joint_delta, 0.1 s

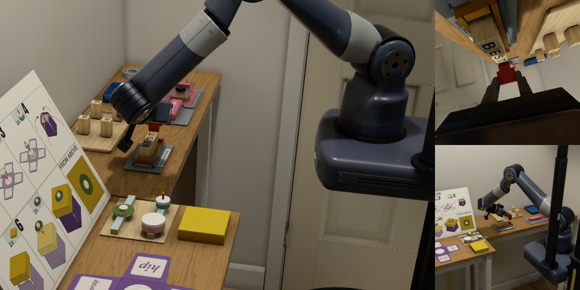R joints -25 64 68 -51 86 -41, 549 41 93, -1 -86 -51, 100 -1 0, 37. Torso joints 518. Base. Camera 230 1507 763, 10 -89 -44, -99 -14 5

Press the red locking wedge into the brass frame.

R499520495498494512463 B500500500
